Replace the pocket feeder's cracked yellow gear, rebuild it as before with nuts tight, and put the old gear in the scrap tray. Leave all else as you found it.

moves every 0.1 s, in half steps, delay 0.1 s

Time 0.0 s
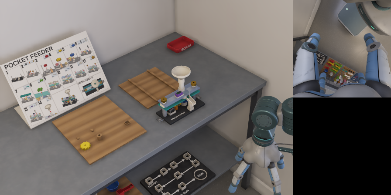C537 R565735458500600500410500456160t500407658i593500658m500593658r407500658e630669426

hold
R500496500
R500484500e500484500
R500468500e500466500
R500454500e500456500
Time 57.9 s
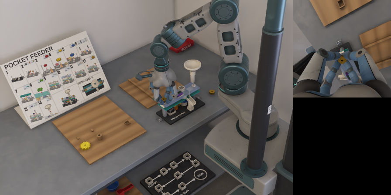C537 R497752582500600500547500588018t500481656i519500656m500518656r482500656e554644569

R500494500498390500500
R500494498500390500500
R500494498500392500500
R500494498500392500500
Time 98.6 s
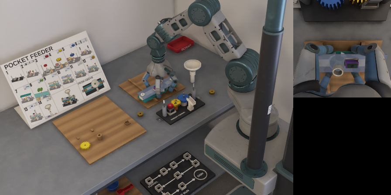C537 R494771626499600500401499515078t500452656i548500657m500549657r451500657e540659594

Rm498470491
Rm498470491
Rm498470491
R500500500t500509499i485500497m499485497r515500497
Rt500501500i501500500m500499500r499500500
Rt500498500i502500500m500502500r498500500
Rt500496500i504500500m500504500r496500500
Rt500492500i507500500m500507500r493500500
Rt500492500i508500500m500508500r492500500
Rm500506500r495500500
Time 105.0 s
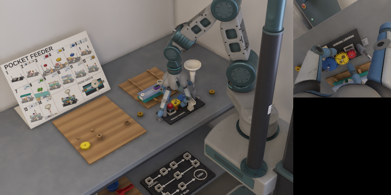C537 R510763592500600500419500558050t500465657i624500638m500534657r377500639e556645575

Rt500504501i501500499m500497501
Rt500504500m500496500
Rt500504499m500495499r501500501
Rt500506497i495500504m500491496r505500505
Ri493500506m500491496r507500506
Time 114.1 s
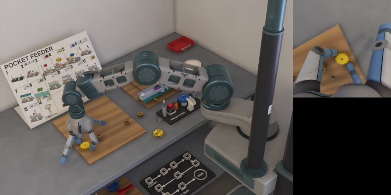C537 R414771542500600500418500558046t500468657i624500639m500533657r376500638e483685544

Rt500504500m500495500
Rt500503499m500495498r501500501
Rt500505498i496500503m500492497r507500506
Ri493500506
Rr507500506
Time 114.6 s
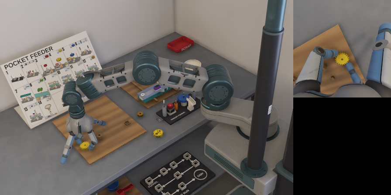C537 R414771542500600500418500558039t500471657i623500639m500529657r378500640e483685544

Ri493500505r507500505
Ri493500505r507500505
Ri493500505r507500505
Ri493500505r507500505
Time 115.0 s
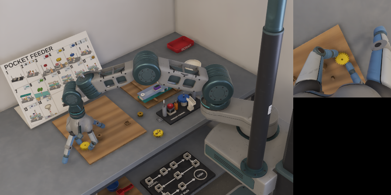C537 R414771542500600500418500558038t500471657i614500646m500529657r387500647e483685544

R500494500i493500505r507500504
R500480500
R502452502
R507424505i499500500r503500502
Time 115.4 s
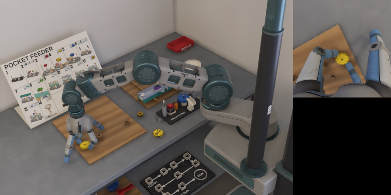C537 R414770542500600500418500558038t500471657i606500652m500529657r395500652e484684544

R521410512i501500499
R539410521
R562424533i498500501
R580446541e573434540
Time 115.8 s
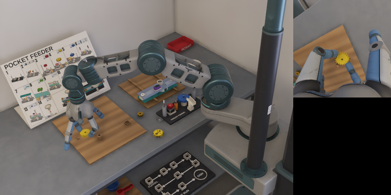C537 R419752544499600500418499558038t500471657i606500652m500529657r397500654e490673546

R591470549
R596486552i497500501r499500499
R598496552
R600500551
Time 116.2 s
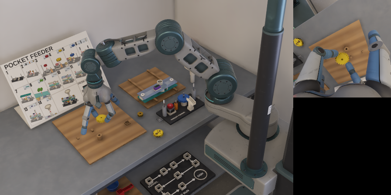C537 R437745554499600500418499558038t500471657i603500653m500529657r398500654e507660554

R600500553r501500500
R598500552
R596500550
R596500550
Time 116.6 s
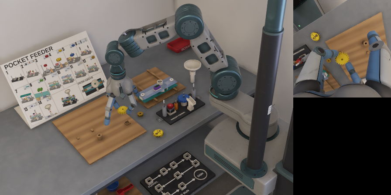C537 R458745565499600500418499558038t500471657i602500653m500529657r398500653e525651562

R598500552
R598500552
R598498552500498498500
R596498552
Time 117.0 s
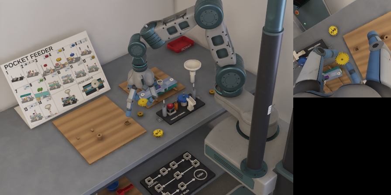C537 R478745575499600500418499558038t500471657i602500653m500529657r398500653e542646567

R596500552
R596500550
R587504546
R573512538
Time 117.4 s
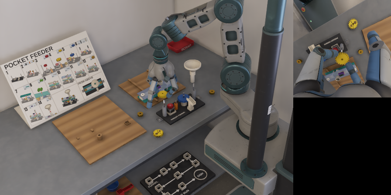C537 R499745586499600500418499557038t500471657i602500653m500529657r398500653e560644570

R548528525
R523548512
R507558505
R500554502
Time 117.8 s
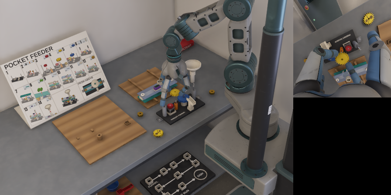C537 R510751592500600500418500557038t500471657i602500653m500528657r398500653e565643571

R502536500
hold
R500502500
hold
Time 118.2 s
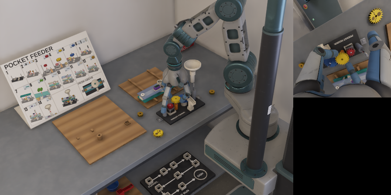C537 R510759592500600500418500557038t500471657i602500653m500528657r398500653e560644573

hold
R500504500
R500508500
R500512500
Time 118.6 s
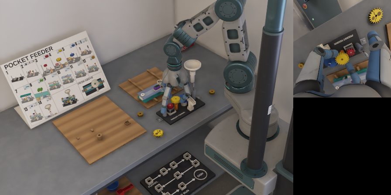C537 R510759592500600500418500557038t500471657i602500653m500528657r398500653e559644573

R500514500
R500510500
R500504500
hold
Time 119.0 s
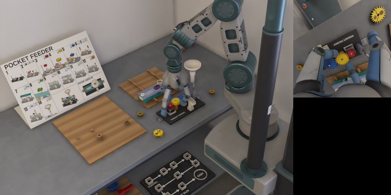C537 R510761592500600500418500557038t500471657i602500653m500528657r398500653e557645574

hold
R500506500
R500512500
R500510500
R500504500
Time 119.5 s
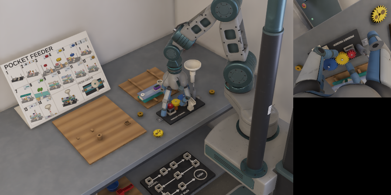C537 R510763592500600500418500557038t500471657i602500653m500528657r398500653e556645574

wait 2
Rt500502499m500497499
Rt500501500m500501500
Rt500498500m500502500
Rt500496500m500504500
Rt500493500i506500497m500506500r494500497
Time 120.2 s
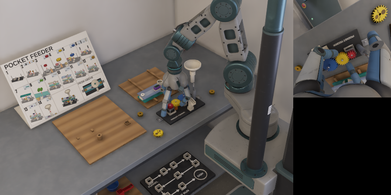C537 R510763592500600500418500557040t500471657i602500653m500530657r398500653e556645574

Ri512500493r486500491
Ri514500491r483500489
Ri513500491r485500490
R500492500i510500492r491500493
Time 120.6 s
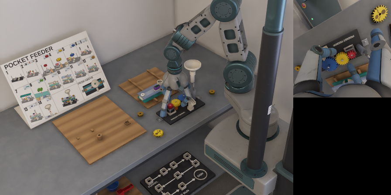C537 R510763592500600500418500557052t500464657i611500648m500536657r387500647e556645574

R500476500i508500494r495500495
R500456500i506500495e536492495
R500442500r498500498
R502442500
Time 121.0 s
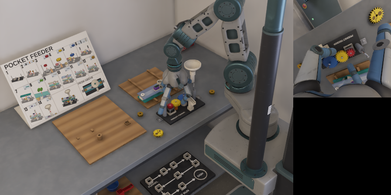C537 R510758592500600500418500557053t500464657i623500639m500536657r377500639e560644573

R500454500
R500470500
hold
hold
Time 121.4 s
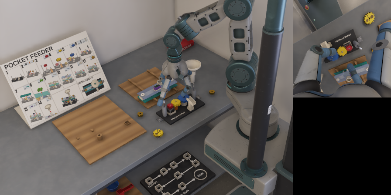C537 R510748592500600500418500557053t500464657i624500638m500536657r376500638e567643571

R498500500
hold
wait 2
Rt500497502i498500502m500503502r501500501
Rt500483505i491500507m500517505r508500507
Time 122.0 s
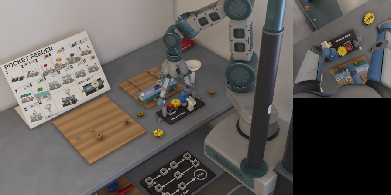C537 R510748592500600500418500557053t500464657i624500638m500536657r376500638e567643571

Rt500466505i481500514m500537505r519500514
Rt500455500i474500516m500548500r526500516
Rt500460496i478500513m500542496r523500513
Rt500476495i486500507
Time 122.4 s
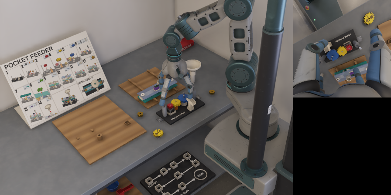C537 R510748592500600500418500557119t500430663i608500650m500568663r392500651e567643571

Rm500511496
hold
Rr501500500
R498492502500498500500t500512500i487500500m500489500r512500500
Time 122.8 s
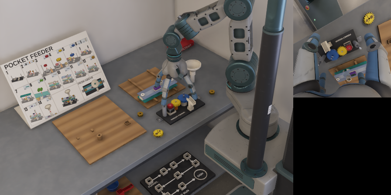C537 R510748592500600500418500557160t500407658i594500657m500593658r406500658e567643571

R496478509500494500500m500488500r512500500
R487474527500490500500t500510500i489500500m500489500r511500500
R476484552500484500500t500510499i489500499m500490499r510500499
R463496573500478500500t500511500i489500500m500489500r511500500
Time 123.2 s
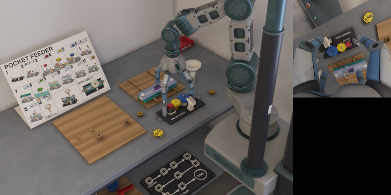C537 R508744596500600500415500552142t500419658i581500658m500581658r419500658e567643572

R458500586502472500500t500511500i489500500m500489500r511500500
R457504590502470500500t500511500i488500500m500488500r511500500
R455510591502468500500t500511500i488500500m500489500r511500500
R459526580500470502500t500509500i489500500m500490500r511500500
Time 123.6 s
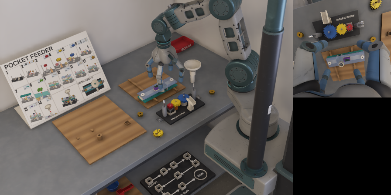C537 R500744614500600500406501534114t500434658i567500658m500567658r432500658e556646580

R469548561502474502500t500502500i496500500m500496500r504500500
R481558538502480502500t500505500i492500500m500491500r508500500
R489552516502488502500t500501500i498500500m500498500r501500500
R495534505502494502500t500505499i493500499m500494499r507500499
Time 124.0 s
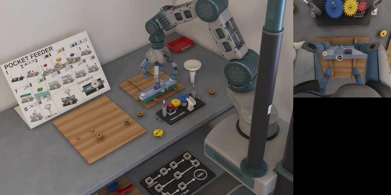C537 R494754626500600499401500517098t500441658i558500658m500558658r441500658e546652589

R500514500t500500499i501500500m500501500r500500499
Rt500499500i502500500
Rr498500500
hold
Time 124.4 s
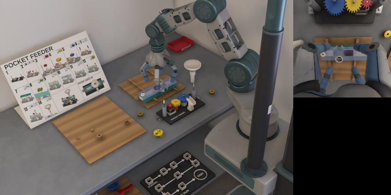C537 R494757626500600500401500515097t500442657i557500658m500558658r442500657e544654590

R500502498
R500510498
R500520498
R500534500
R500542500
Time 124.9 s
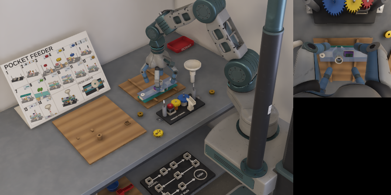C537 R494759626500600500401500515098t500441658i558500658m500558658r442500657e543654591

R500544500
R500540500
R500530500
R500520500
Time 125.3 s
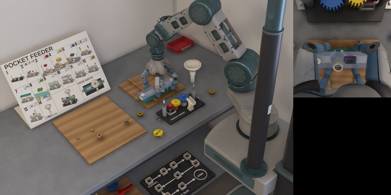C537 R494768626500600500401500515098t500441658i558500658m500558658r442500657e540658593

hold
hold
R502500500
Rt500512500i488500500m500488500r512500500
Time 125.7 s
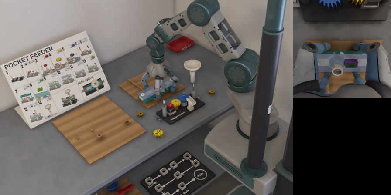C537 R494771626500600500401500515098t500441658i558500658m500558658r442500657e539659594

R500500500
Rt500512500i488500500m500488500r512500500
Rt500503499i494500499m500493499r507500499
Rt500511497i482500496m500481495r519500496
Rt500519494i470500491m500469490r530500491
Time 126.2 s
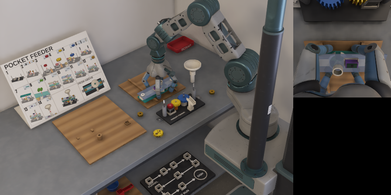C537 R494771626500600500401500515079t500451657i549500658m500549658r450500657e539659594

Ri470500490r531500490
Rt500518495r530500491
Ri471500491
Rr529500491
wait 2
R500492500
R500484500
R500478500
